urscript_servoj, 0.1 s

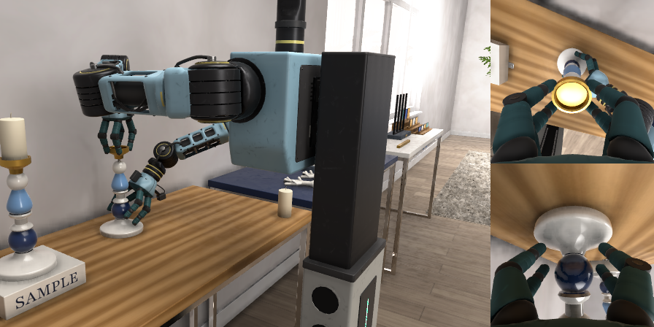R joints 66 19 -95 60 -63 37 28, 560 37 50, 12 69 -71, -98 17 0, 74, tips 19 -45 131, 19 45 131, -19 45 131, -19 -45 131. L joints 86 11 -77 63 81 -99 161, 560 44 250, 0 0 -100, 34 -94 0, 41, tips 19 27 130, 19 -29 131, -19 -29 131, -19 27 131. Torso joints 750. Base. Camera -385 826 485, 54 -81 -23, -83 -56 3
servoj([1.1538, 0.3248, -1.6574, 1.0544, -1.0920, 0.6371, 0.4920]) # right
rq_move(86) # right
set_thumb([0.019, -0.045, 0.131]) # right
set_index([0.019, 0.045, 0.131]) # right
set_middle([-0.019, 0.045, 0.131]) # right
set_ring([-0.019, -0.045, 0.131]) # right
servoj([1.5070, 0.1856, -1.3400, 1.0916, 1.4111, -1.7335, 2.8038]) # left
rq_move(162) # left
set_thumb([0.019, 0.027, 0.130]) # left
set_index([0.019, -0.029, 0.131]) # left
set_middle([-0.019, -0.029, 0.131]) # left
set_ring([-0.019, 0.027, 0.131]) # left
set_torso([0.750])
set_base([0.000, 0.000, 0.0000])

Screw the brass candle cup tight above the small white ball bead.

set_middle([-0.019, 0.046, 0.131]) # right
set_ring([-0.019, -0.046, 0.131]) # right
servoj([1.4957, 0.1889, -1.3431, 1.0946, 1.4044, -1.7231, 2.8025]) # left
rq_move(196) # left
set_thumb([0.019, 0.016, 0.127]) # left
set_index([0.019, -0.011, 0.126]) # left
set_middle([-0.019, -0.009, 0.125]) # left
set_ring([-0.019, 0.009, 0.125]) # left
set_base([0.000, 0.000, -0.0002])
